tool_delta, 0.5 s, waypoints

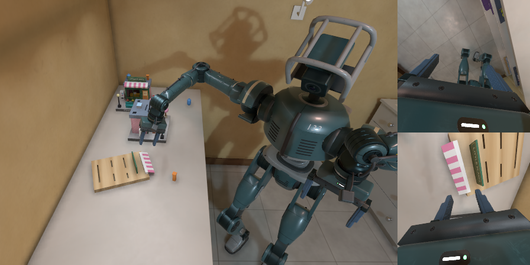R -181 739 878, -27 96 -12, -90 -29 -31, 52. L 371 514 391, 0 100 0, -73 0 68, 110. Base. Camera 1624, 5 60 80, 100 -7 0

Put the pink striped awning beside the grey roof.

R542486548494500494500 L500500500
